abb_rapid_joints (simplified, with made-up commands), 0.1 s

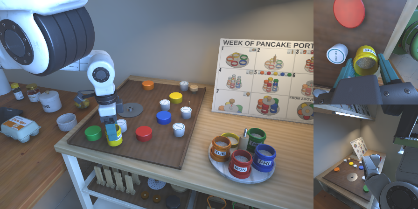R joints -83 81 119 137 -62 -78 4, 543 68 62, 0 0 -100, -89 -46 0, 56. Torso joints 507. Base. Camera 51 -287 531, 79 31 -54, 33 -94 -5
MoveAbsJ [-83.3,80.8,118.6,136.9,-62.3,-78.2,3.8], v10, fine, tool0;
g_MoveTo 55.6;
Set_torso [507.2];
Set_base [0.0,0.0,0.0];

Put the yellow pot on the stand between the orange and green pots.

MoveAbsJ [-82.1,82.2,115.6,138.7,-65.3,-79.7,3.3], v150, fine, tool0;
g_MoveTo 49.6;
Set_base [0.2,0.0,0.0];
